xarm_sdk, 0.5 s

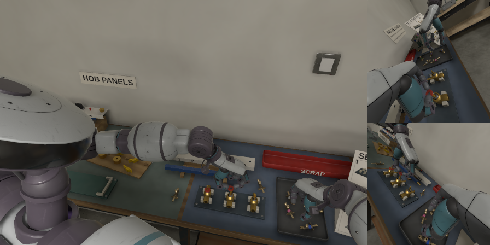R 689 -323 97, 3 12 -99, 70 70 11, 28, tips 21 24 153, 22 91 155, 9 54 93. L 659 -81 81, 1 1 -100, -63 77 0, 7, tips 24 -38 134, 27 -73 136, 8 -56 79. Base. Camera -62 -386 954, 66 47 -59, 56 -83 -3
right.set_servo_cartesian([688.9, -323.4, 97.2, 173.9, -3.7, 135.5])
right.set_gripper_position(200)
right.move_thumb(21.1, 24.5, 153.4)
right.move_index(21.7, 91.5, 154.6)
right.move_middle(8.8, 54.4, 92.7)
left.set_servo_cartesian([658.5, -80.9, 80.6, 179.9, 0.5, -140.6])
left.set_gripper_position(47)
left.move_thumb(24.3, -37.5, 133.9)
left.move_index(27.0, -73.4, 135.6)
left.move_middle(8.5, -55.5, 79.4)
base.move(0.0, 0.0, 0.0)

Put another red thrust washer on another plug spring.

right.set_servo_cartesian([688.8, -323.2, 97.9, 173.9, -3.7, 135.5])
right.set_gripper_position(196)
right.move_thumb(21.2, 25.3, 153.0)
right.move_index(21.6, 90.8, 154.6)
right.move_middle(8.8, 54.6, 92.8)
left.set_servo_cartesian([656.6, -83.0, 78.8, 180.0, 0.4, -140.6])
left.set_gripper_position(0)
left.move_thumb(24.6, -43.0, 131.5)
left.move_index(27.7, -68.8, 133.2)
left.move_middle(8.5, -55.5, 79.5)
base.move(0.0, 0.1, 0.0)
